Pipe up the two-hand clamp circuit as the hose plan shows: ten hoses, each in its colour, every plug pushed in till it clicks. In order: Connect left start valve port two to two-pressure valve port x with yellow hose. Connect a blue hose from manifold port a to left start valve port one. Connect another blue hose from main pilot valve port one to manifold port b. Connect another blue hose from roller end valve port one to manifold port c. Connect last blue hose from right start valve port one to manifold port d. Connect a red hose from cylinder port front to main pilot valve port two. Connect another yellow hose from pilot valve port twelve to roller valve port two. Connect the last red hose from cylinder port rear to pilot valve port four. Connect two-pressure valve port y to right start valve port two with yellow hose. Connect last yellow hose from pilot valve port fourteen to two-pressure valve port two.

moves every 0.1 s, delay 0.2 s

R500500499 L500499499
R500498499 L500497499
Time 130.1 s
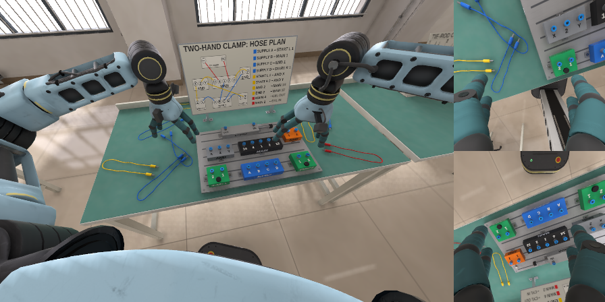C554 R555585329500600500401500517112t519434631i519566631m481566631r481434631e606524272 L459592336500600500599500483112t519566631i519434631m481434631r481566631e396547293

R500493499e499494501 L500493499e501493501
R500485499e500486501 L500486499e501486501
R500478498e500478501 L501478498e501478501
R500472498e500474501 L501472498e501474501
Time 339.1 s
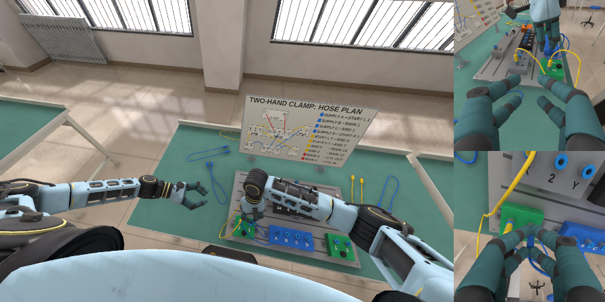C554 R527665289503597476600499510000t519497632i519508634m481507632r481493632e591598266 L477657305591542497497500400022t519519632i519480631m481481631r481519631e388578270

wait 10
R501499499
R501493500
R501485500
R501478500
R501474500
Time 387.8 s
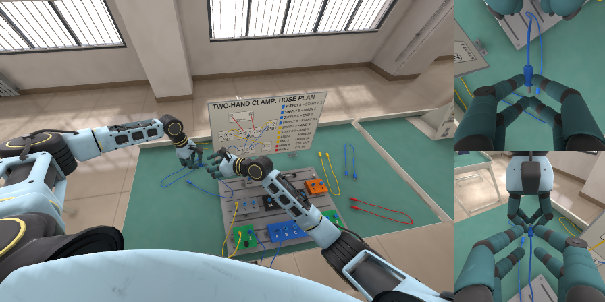C554 R485632331421550536541500591014t519485631i519515631m481515631r481485631e577612252 L465646340523597490459500409005t519509630i519488631m481495630r481505630e400568294

R491509504500499500500
R485513507500498500500
R483515508500498500500
R485514507500498500500
R488512506
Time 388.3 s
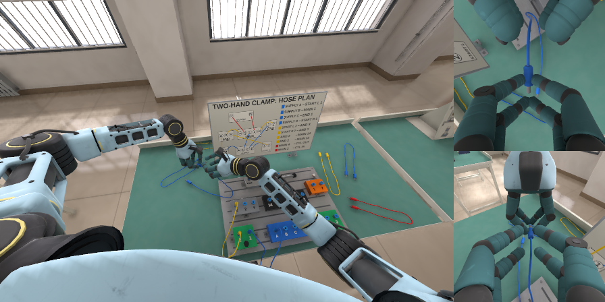C554 R481635333421550535540500592014t519485631i519515631m481515631r481485631e573611255 L465646340523597490459500409005t519509630i519488631m481495630r481505630e400568295

R491509504
R492508502
R496505501 Lt500482491i500529483
hold
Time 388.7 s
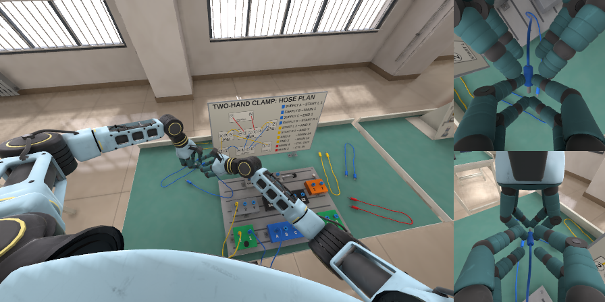C554 R476640335420550533538500592014t519485631i519515631m481515631r481485631e568611257 L465646340523597490459500409005t519509630i519488631m481495630r481505630e401568294

hold
R501499499t500504500i500496500m500496500r500504500
hold
Rt500505500i500496500m500496500r500504500
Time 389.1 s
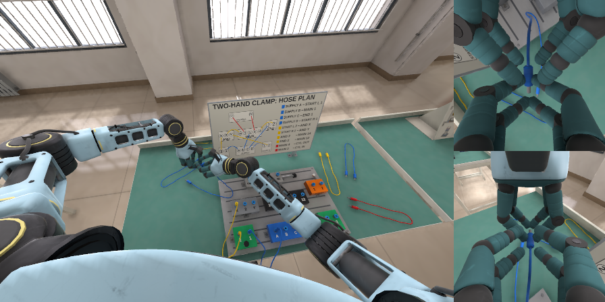C554 R475641336420550533539500592013t519485631i519514631m481514631r481486631e568611258 L465646340523597490459500409005t519509631i519488631m481495630r481505630e401568294

Rt500505500i500496500m500495500r500504500
Rt500505500i500496500r500504500
Rt500505500i500496500m500495500r500504500
Rt500505500i500495500m500495500r500505500
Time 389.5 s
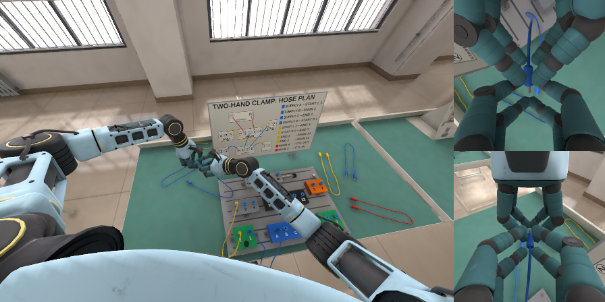C554 R475641336420550534539500592000t519492631i519509631m481509631r481491631e568611258 L465646340523597489459500409005t519510631i519488631m481495630r481505630e401568294

Rt500505500i500495500m500494500r500505500
Rt500505500i500495500m500494500r500506500
Rt500505499i500493499m500498499r500508499
Rt500503499i500495498m500494498r500506498
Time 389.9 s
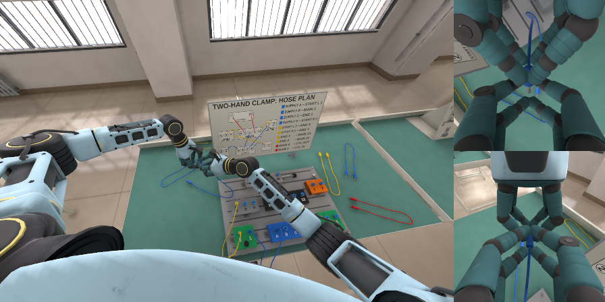C554 R475641336420550534539500592000t519495632i519508632m481508633r481491633e568611258 L465646340523597490459500409005t519510631i519488631m481495630r481505630e400568294

Rt500512494i500482491m500480490r500519490
Rt500523485i500466476m500463476r500534476
Rt500533475i500455459m500452458r500546458
Rt500534473i500454454m500451453r500547453
hold
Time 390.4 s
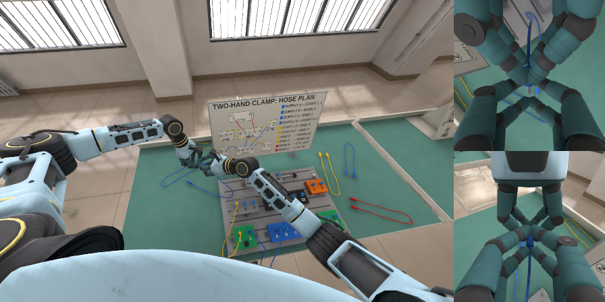C554 R475641336420550534539500592000t519498631i519506632m481507632r481493632e568611258 L465646340523597490459500409005t519510631i519488631m481495630r481505630e400568294

hold
Rr500547454
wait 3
Lt500487494i500522489m500517490r500483490
Lt500496499i500507498m500505498r500495498
Lt500501500i500499500m500499500r500501500
Lt500503500i500497500m500497500r500503500
Lt500505500i500495500m500494500r500506500
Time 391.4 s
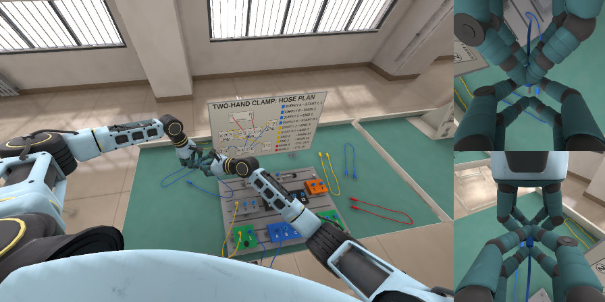C554 R475641336420550534539500592000t519498631i519506632m481507632r481493632e568611258 L465646340523597490459500409008t518511631i519487631m481494630r481506630e401568294

Lt500509499i500491499m500490500r500510500
Lt500508500i500494500m500490501r500510501
Lt500503500i500498500
hold
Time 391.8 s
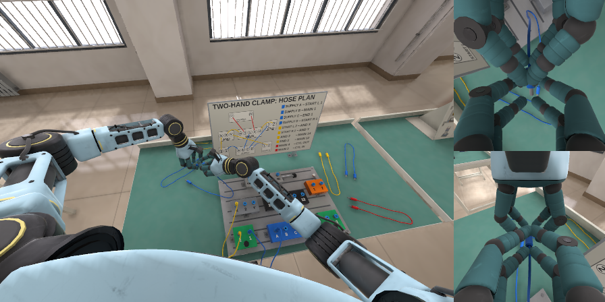C554 R475641336420550534539500592000t519498631i519506632m481507632r481493632e568611258 L465646340523597490459500409023t518519631i519480631m481485631r481515631e401568294

Lm500498500r500502500
L500498499
L495494501r500501500
R502499498 L489490504
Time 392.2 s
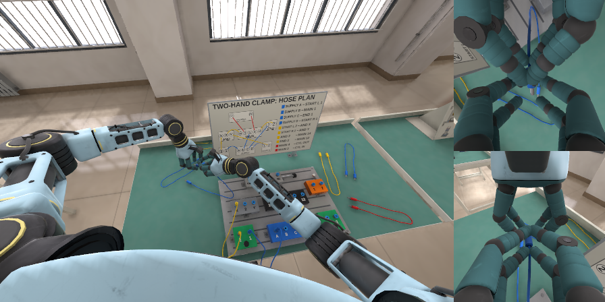C554 R475641336420550534539500592000t519498631i519506632m481507632r481493632e568611258 L465646340523597489459500409022t518519631i519480631m481482631r481518631e400568294

R508496495 L480495506501501502500e495493498
R516494492 L473507506502503505500
R526490488 L472529503504504509500
R531489485 L474548499506505511500
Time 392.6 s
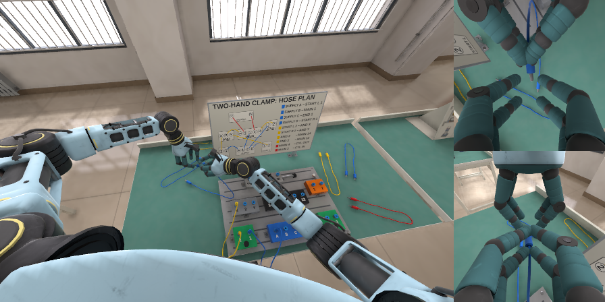C554 R477640335420550534539500592000t519498631i519506632m481507632r481493632e570611257 L459645342521597490458500409022t518519631i519481631m481481631r481519631e399566293

R530489486 L477560496507506512500
R523491489 L478562495507506511500
R513494493 L481558495506505510500
L484549496505504508500e514517504
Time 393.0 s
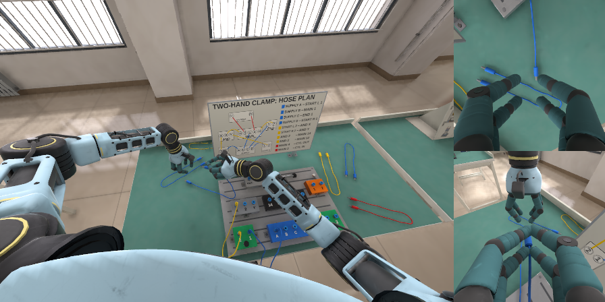C554 R487636331420550534539500592000t519498631i519506632m481507632r481493632e579611252 L449664342507600496451500413022t518519631i519481631m481481631r481519631e401572293

L490538497
L495526498
L498514498502500501500
hold
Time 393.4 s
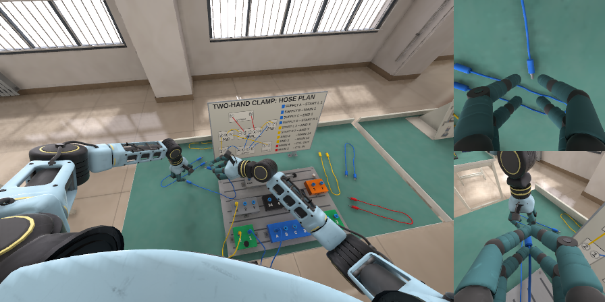C554 R489635330420550534539500592000t519498631i519506632m481507632r481493632e580611251 L444679341501600499448499414022t518519631i519481631m481481631r481519631e406578294

hold
hold
R501500499 L501500499
hold
